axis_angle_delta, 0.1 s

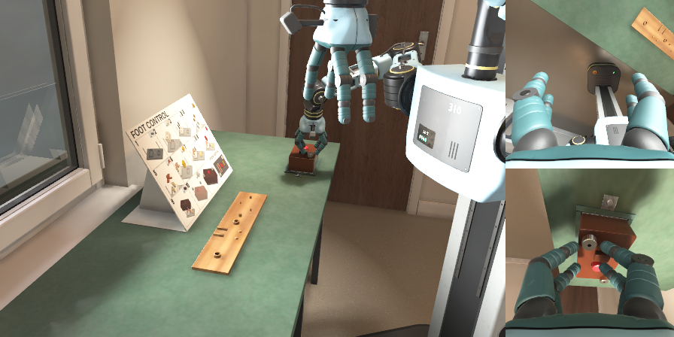R 185 -555 87, -11 -29 -95, 94 -35 0, 29, tips 18 -22 131, 19 22 131, -19 22 131, -19 -22 131. L 468 186 452, 0 0 -100, 0 -100 0, 112, tips 19 66 131, 19 -66 131, -19 -66 131, -19 66 131. Base. Camera 760 778 617, -25 -89 -39, -97 26 2

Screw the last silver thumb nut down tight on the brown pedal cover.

right position: 0.4 -0.1 -0.4; rotation: 0.01 0.00 1.00 11.0; gripper: 2.0; thumb: 0.0 0.5 0.0; index: 0.0 -0.4 0.0; middle: 0.0 -0.5 0.0; ring: 0.0 0.5 0.0
left position: 0.0 0.0 0.0
